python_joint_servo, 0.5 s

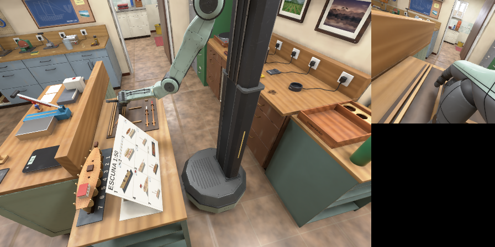R joints 26 23 53 -48 -49 97, 632 -388 37, 33 -17 -93, -7 -98 16, 69, tips 20 -4 148, 19 116 150, 8 52 89, -14 49 79. Torso joints 782. Base. Camera 373 736 796, -15 -72 -68, -96 27 -7
arm.servo_j([0.451, 0.408, 0.933, -0.833, -0.864, 1.691])
arm.gripper.move(0.069)
arm.move_thumb(0.020, -0.004, 0.148)
arm.move_index(0.019, 0.116, 0.150)
arm.move_middle(0.008, 0.052, 0.089)
arm.move_ring(-0.014, 0.049, 0.079)
torso.move(0.782)
base.move(0.000, 0.000, 0.000)

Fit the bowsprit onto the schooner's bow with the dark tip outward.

arm.servo_j([0.333, 0.343, 1.031, -0.848, -0.972, 1.756])
arm.move_index(0.020, 0.115, 0.150)
